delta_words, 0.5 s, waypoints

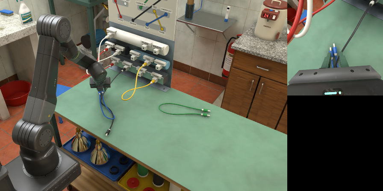R -229 938 1294, -3 85 52, 100 0 7, 26. Base. Camera 979, 1 60 80, 100 -2 0

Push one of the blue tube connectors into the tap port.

R left 10 near 5 tipnear 1 ccw 2 B500500500
